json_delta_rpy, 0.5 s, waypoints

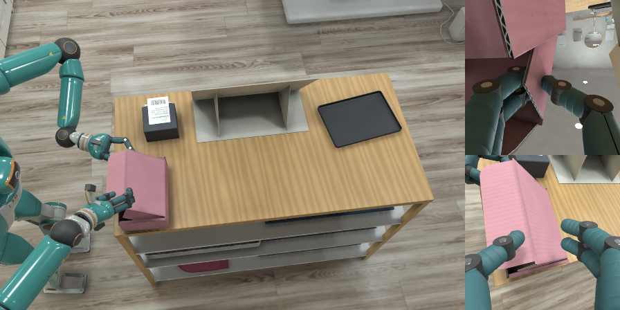R 499 -80 1043, 36 69 -63, 92 -17 34, 40, tips 0 -29 145, 12 28 147, -12 29 146. L 505 107 939, 95 -31 -3, 31 93 18, 0, tips 0 6 143, 12 -9 148, -12 -7 145. Base. Camera 789 -582 2203, 3 47 -88, 100 -5 1

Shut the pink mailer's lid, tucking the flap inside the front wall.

{"right": {"position": {"x": -21.2, "y": 91.1, "z": -27.1}, "rotation": {"roll": -10.3, "pitch": 3.1, "yaw": 9.1}, "thumb": {"thumb_x": 0.0, "thumb_y": -0.1, "thumb_z": 0.0}, "index": {"index_x": 0.0, "index_y": -0.1, "index_z": 0.1}, "middle": {"middle_x": 0.0, "middle_y": -0.1, "middle_z": 0.1}}, "left": {"position": {"x": 1.4, "y": 0.4, "z": -4.2}, "rotation": {"roll": 0.7, "pitch": 0.8, "yaw": -0.2}, "thumb": {"thumb_x": 0.0, "thumb_y": -15.2, "thumb_z": -7.3}, "index": {"index_x": 0.0, "index_y": 19.9, "index_z": -11.0}, "middle": {"middle_x": 0.0, "middle_y": 11.4, "middle_z": -5.1}}, "base": {"forward": 0.0, "left": -0.2, "turn_left": 0.0}}
